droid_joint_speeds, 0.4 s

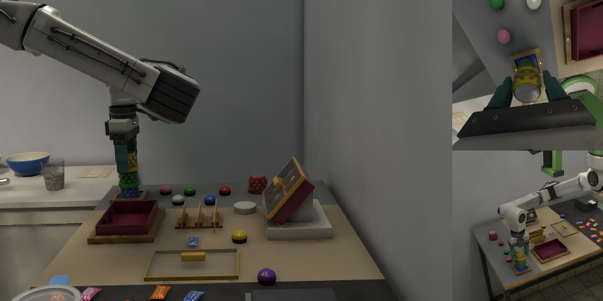R joints -1 61 -95 111 -119 95 119, 498 336 94, 0 1 -100, -12 -99 -1, 62. Torso joints 546. Base. Camera 763 -892 403, -1 97 -22, 100 0 -3

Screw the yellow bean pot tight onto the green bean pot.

[-0.10, 0.33, -0.23, -0.02, 0.22, -0.32, -1.76, 0.34, 0.000, 0.000, 0.000, 0.000]
